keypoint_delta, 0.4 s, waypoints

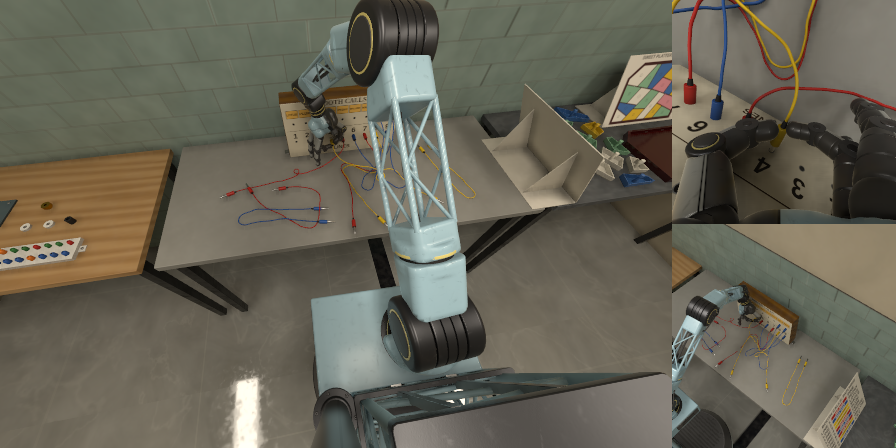R -15 700 832, 28 95 12, -82 30 -49, 8, tips 0 -19 158, 30 95 176, 0 13 161, -30 94 177. Base. Camera 781, 0 85 53, 100 0 0

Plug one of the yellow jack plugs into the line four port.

R500499503492503496506498504t500512493i500499500m500480487r500501499 B500500500
